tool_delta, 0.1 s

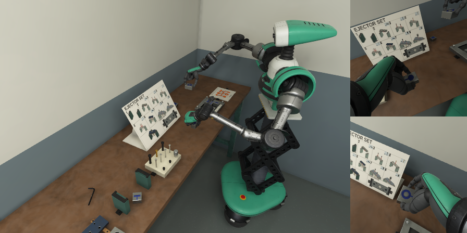R 102 694 1375, -19 92 -34, -90 -3 43, 32, tips 16 14 124, 15 77 125, 6 45 63, -10 43 56, -22 42 51. L 113 778 1042, 21 91 35, 85 1 -53, 14, tips 16 -25 124, 15 -65 126, 7 -45 62, -10 -43 56, -22 -42 51. Base. Camera 1789, 0 57 82, 100 0 0

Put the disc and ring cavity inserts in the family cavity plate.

R501499498500500500485t502524495i503476495m500500500r500500500l501499501 L499501499500500500486t502481494i503519494m500500500r500500500l500500500 B491471514
